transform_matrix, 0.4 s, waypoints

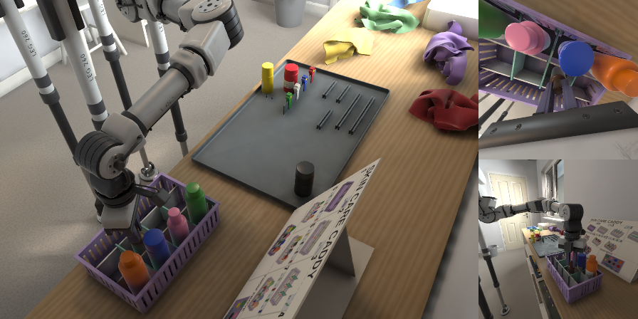R 591 -472 875, 0 0 -100, 54 -84 0, 17. Base. Camera 1036 -719 1554, -40 56 -73, 84 54 -5
matrix: 0.842 0.540 0.001 0.591 0.540 -0.842 -0.004 -0.472 -0.002 0.004 -1.000 0.875; gripper: 0.017
base: 0.000 0.000 0.000

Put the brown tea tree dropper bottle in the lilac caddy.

matrix: 0.842 0.539 -0.001 0.591 0.539 -0.842 -0.004 -0.472 -0.003 0.003 -1.000 0.872; gripper: 0.057
